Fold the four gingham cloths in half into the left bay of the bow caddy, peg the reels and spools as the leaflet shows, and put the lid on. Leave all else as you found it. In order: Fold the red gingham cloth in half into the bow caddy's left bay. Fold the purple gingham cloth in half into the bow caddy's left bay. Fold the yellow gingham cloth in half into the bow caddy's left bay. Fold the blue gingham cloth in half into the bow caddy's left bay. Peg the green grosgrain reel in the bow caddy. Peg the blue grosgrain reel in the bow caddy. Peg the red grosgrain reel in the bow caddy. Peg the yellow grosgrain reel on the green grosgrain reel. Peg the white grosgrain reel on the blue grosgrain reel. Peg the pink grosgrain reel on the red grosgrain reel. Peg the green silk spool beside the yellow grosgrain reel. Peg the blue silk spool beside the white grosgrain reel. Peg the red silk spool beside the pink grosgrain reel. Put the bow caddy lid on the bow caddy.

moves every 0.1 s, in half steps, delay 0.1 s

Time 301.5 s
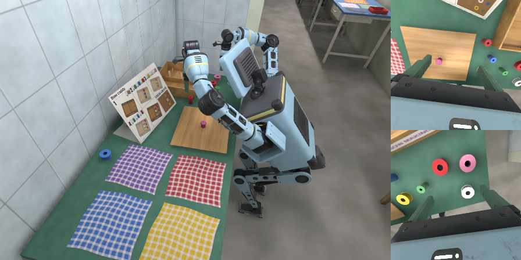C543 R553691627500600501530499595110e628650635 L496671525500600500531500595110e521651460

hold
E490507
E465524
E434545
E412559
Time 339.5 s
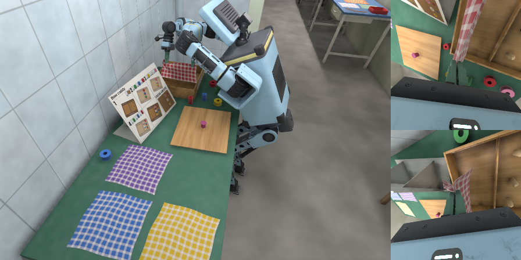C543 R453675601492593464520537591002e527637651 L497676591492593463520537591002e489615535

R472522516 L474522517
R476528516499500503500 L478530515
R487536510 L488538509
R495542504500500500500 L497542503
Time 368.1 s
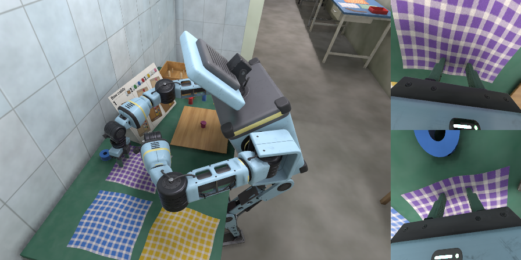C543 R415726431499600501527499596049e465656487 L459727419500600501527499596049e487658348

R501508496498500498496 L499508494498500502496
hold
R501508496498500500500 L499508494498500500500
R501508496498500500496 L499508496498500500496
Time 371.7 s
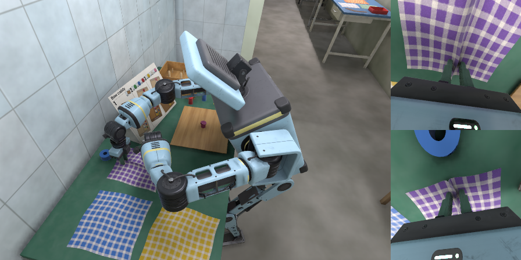C543 R415726431500600500528500596014e465656487 L459727419500600500528500596014e487658348

L499508496498500500500
R501508496500498500500
R501508496500498500497 L499508496498500500496
hold
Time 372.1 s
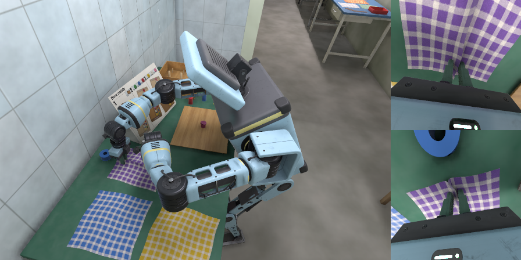C543 R415726431500600501527499596011e465656487 L459727419500600500528500596010e487658348

hold
hold
R500508498498500500497 L499508496498500500497
hold
L500508498500500500503
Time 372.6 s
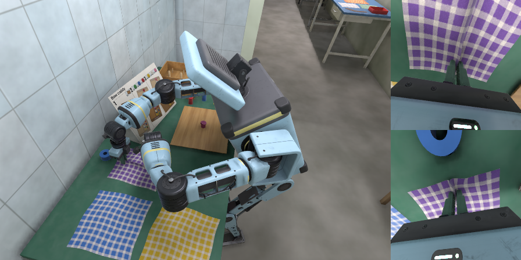C543 R415726431499600500527500596007e465656487 L459727419500600500528500596005e487658348

hold
R500508500500500498497 L500508498500500500497
hold
R500508500500500498505
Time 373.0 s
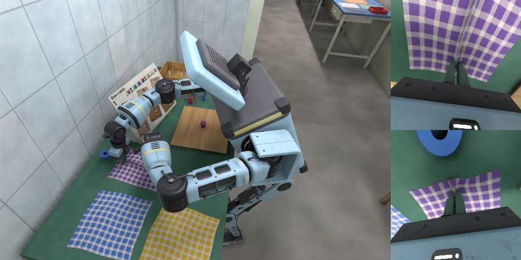C543 R415726430500600500527500596002e465656487 L459727419500600500527500596002e487658347

L500508500498500500505
R500508500500500500495 L500508500500500500495
hold
hold
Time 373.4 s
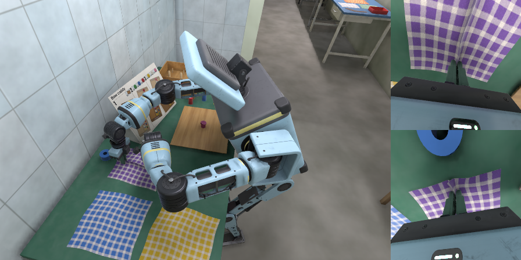C543 R415726430500600500527500596002e465656487 L459727419500600500527500596002e487658347

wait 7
R500500502 L500500500
R500494502 L500494500e497488504
R500482500 L500482500
R502472500e498476502 L502472500
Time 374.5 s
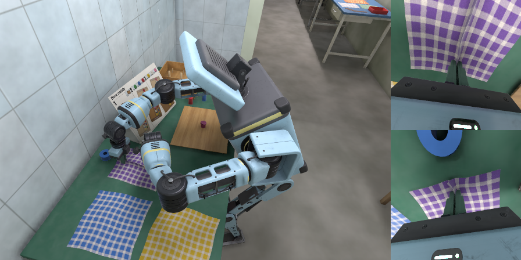C543 R415725431500600500527500596002e465655487 L459726419500600500528500596002e487656347

R500468500 L500468500
R500468500 L500466500
R500462500 L500462500
R500456500 L500458500
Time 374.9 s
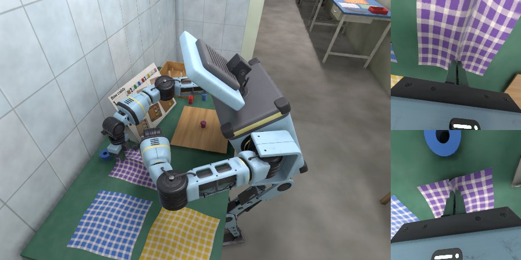C543 R415718431500600500527500596002e465650488 L459719419500600500528500596002e487652347

R500450500 L500450500
R500446500 L500446500
R500444500 L500446500
R500446500 L500446500e502466502
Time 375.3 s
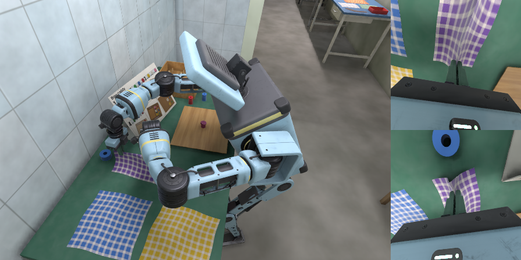C543 R415706431500600500527500596002e465645489 L459708419500600500527500596002e487646346

R500446498 L502444500
R503446496 L504446503498498500500
R507454493496496499500 L505454507496494499500
R510464489492490499500e501476508 L509464509494490499500
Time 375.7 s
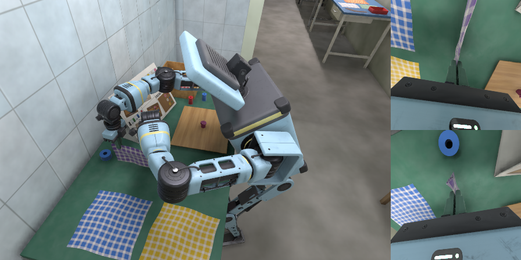C543 R415694430500600500527500596002e466639489 L460696419500600499526501596002e488640347

R508470489490486501500 L509472509490486499500
R510474489488482500500 L509476509488484500500
R512478487488482500500 L511478510488482500500
R512480486488482500500 L513480512486482500500
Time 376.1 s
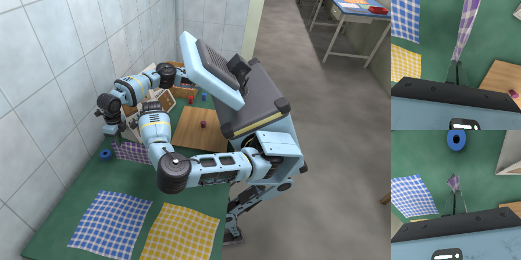C543 R418688428501600492516508598002e466636493 L462690421500600492516508598002e487635353

R512480484486482500500 L513478512486482500500
R514480484486482500500 L513480512488480500500
R514480484486482498500 L512480514488480500500
R514478484486480498500 L514480514488482498500e502470533
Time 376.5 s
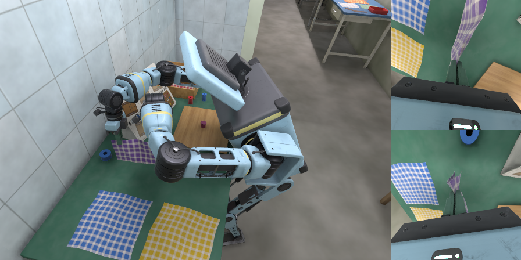C543 R421684424502598482502518598002e466636496 L465685424502598482501518598002e486630360

R514480484488480500500 L514480512488482498500e505460535
R514480484488482500500 L514480514488482500500e507460537
R514478484486482500500 L514480514486482500500e507466539
R514478486486482500500 L514478512486482500500e511462538
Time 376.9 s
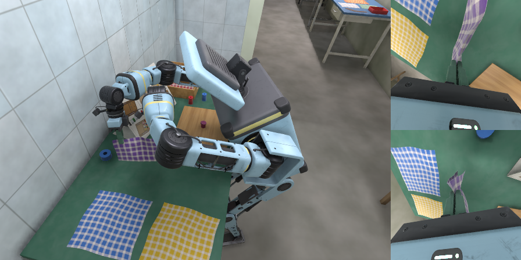C543 R424679420506596473488527595002e465636498 L468681427506596473488527595002e487622368

R514480486488484500500 L513480512488482500500e513460536
R514484488490484501500 L513482512490484499500e510472532
R510486489492488501500 L511486510492488499500
R507492493494492499500 L507490505494492501500
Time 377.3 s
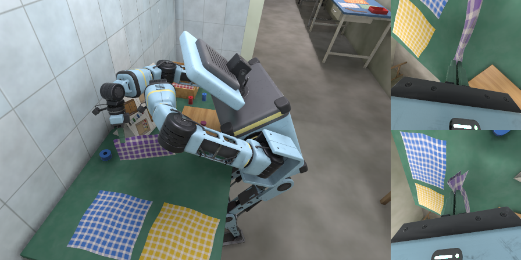C543 R427675418509594466476535590002e465636499 L470676429510593466476536590002e489616375

R505494495496494499500 L504494503
L500498502500498500500
L500500500
hold
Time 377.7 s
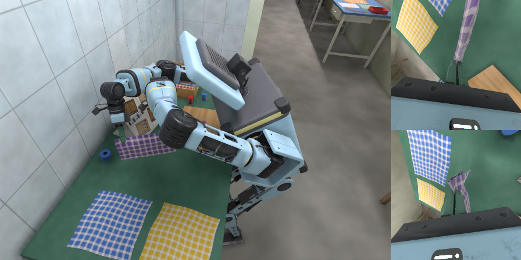C543 R428674417511593464473537589002e465636499 L471675430511593464473537589002e489615376

hold
B493498496
B481495488
B467491480
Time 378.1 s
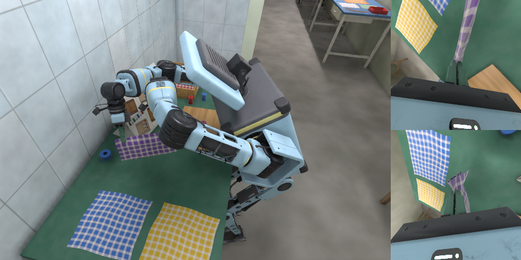C543 R429675420511593464475537589002e469636502 L473676432511593464475537589002e491616379

R507494505 B454488473
B446487468
B444487466
B446487467
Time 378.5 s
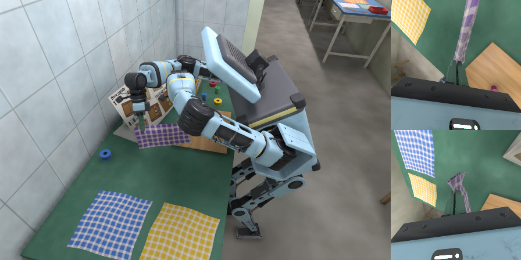C543 R451674442507593463483537591002e497636520 L496675450507593463483537591002e507615395

B451488470
B460490475
B473493483
B487497492
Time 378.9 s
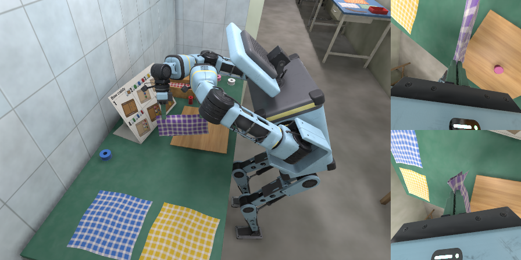C543 R469673459504593463490538592002e520636532 L514675463503593463490537592002e521615407

B498499497
B502496498
B501492496
B500488493
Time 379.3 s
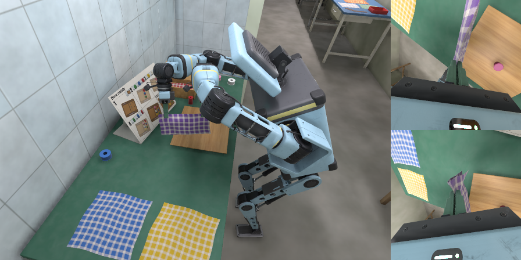C543 R468674461504593463491537592002e522636534 L513676465504593463491537592002e521616409

L504498504498500500500 B499484490
B499480488
B499477487
B499474485
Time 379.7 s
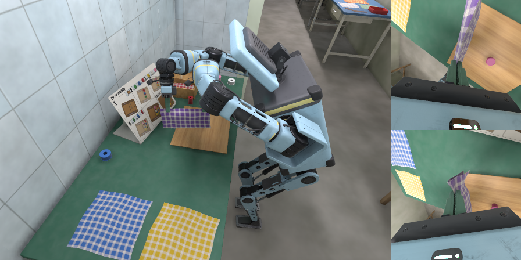C543 R469674475502593463494537593002e525636546 L515675477502593462494538592002e520616421

B499471483
B499469482
B499467481
B499465480
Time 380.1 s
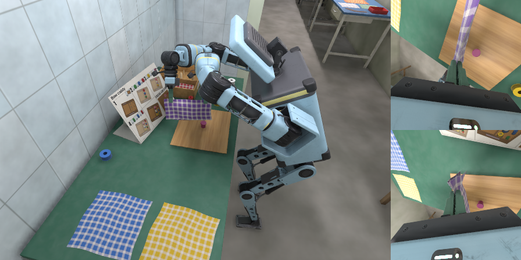C543 R472674496500593463499537593002e531636564 L518675496500593462499538593002e520616440

B499463479
B499463478
B499462477
B499462477
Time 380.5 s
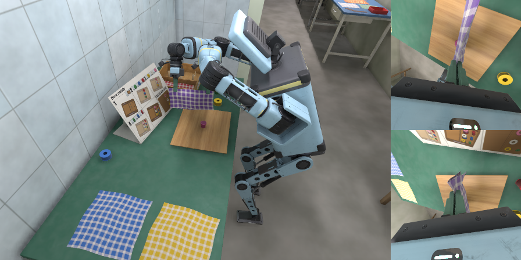C543 R476674522498593463505537593002e540636586 L522675519498593462506538592002e521616463

B499462478
B499463479
B499464479
B499465480
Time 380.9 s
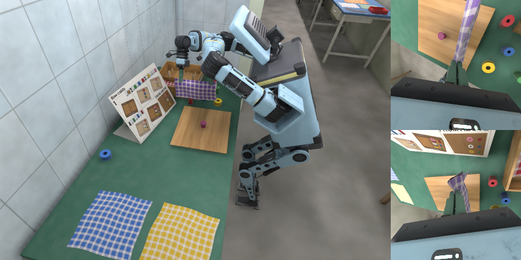C543 R483674548495593463512537592002e551636608 L528675542495593462512538592002e523616486

B499467481
B499469482
B499472483
B499475485
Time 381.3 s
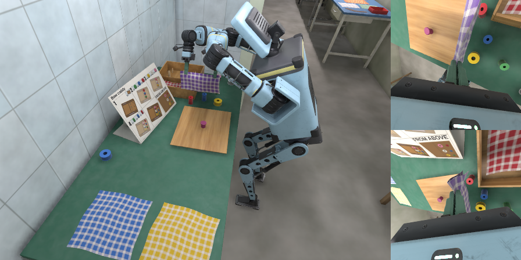C543 R489674569493593463517537591002e561636625 L534675561493593463517538591002e526616505

B500478487
B500481489
B500485491
B500489493
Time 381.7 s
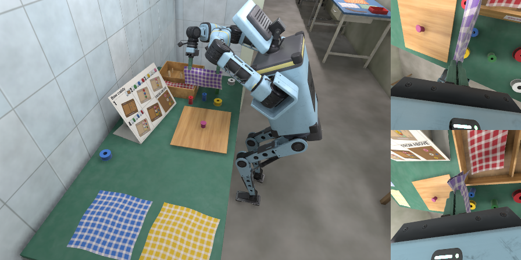C543 R494674582492593463520537591002e567636635 L538675572492593463520538590002e528616516

B500492496
B500496498
B504499499
B515500500
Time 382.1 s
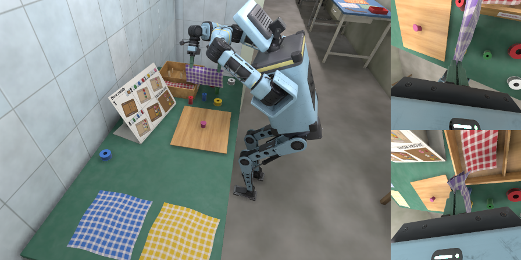C543 R495674585492593464521537590002e568636638 L539675575491593463521538590002e528616520

B530500500
B544501500
B554501500
B558500500
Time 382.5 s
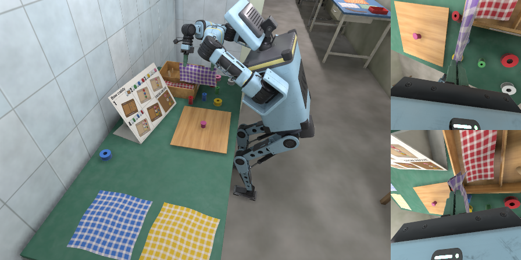C543 R478674591492593464521537590002e552636644 L523675581491593463521538590002e512616526

B556500500
B549501500
B539501500
B525500500
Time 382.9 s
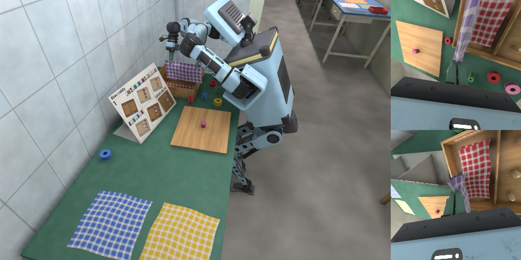C543 R457675600492593463521537590002e531636652 L501676589492593463521538590002e491616534

B511500500
hold
hold
hold
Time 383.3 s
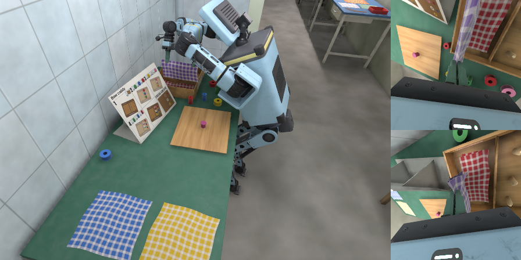C543 R456674600492593464520537590002e529636653 L500675590491593463521538590002e489616535

hold
hold
hold
hold
